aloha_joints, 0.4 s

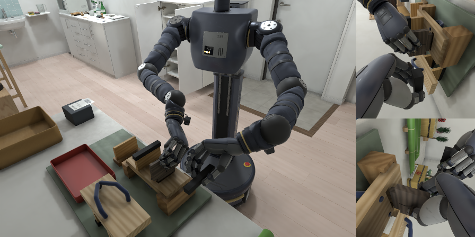R joints 66 2 -72 65 -161 44 163, 727 94 146, 78 -23 -58, 28 96 0, 6, tips 16 37 124, 22 58 125, 4 58 125, -13 58 121, -27 56 109. L joints 66 30 -39 46 -79 67 51, 762 236 190, 77 -23 -60, 28 96 0, 16, tips 15 -31 125, 21 -62 125, 4 -62 125, -12 -74 122, -28 -75 109. Torso joints 686. Base. Camera 1143 418 661, -70 -44 -55, -50 86 -5
[1.150, 0.521, -0.687, 0.803, -1.377, 1.170, 0.884, 0.16, 0.015, -0.031, 0.125, 0.021, -0.062, 0.125, 0.004, -0.062, 0.125, -0.012, -0.074, 0.122, -0.028, -0.075, 0.109, 1.153, 0.035, -1.259, 1.136, -2.818, 0.767, 2.840, 0.06, 0.016, 0.037, 0.124, 0.022, 0.058, 0.125, 0.004, 0.058, 0.125, -0.013, 0.058, 0.121, -0.027, 0.056, 0.109, 0.686, 0.000, 0.000, 0.000]

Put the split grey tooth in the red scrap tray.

[1.150, 0.522, -0.687, 0.805, -1.377, 1.170, 0.885, 0.01, 0.015, -0.035, 0.124, 0.021, -0.059, 0.125, 0.004, -0.060, 0.125, -0.012, -0.073, 0.122, -0.027, -0.075, 0.109, 1.158, 0.036, -1.255, 1.142, -2.813, 0.775, 2.836, 0.00, 0.019, 0.069, 0.108, 0.020, 0.040, 0.118, 0.004, 0.050, 0.121, -0.012, 0.055, 0.120, -0.028, 0.055, 0.109, 0.686, 0.000, 0.000, 0.000]
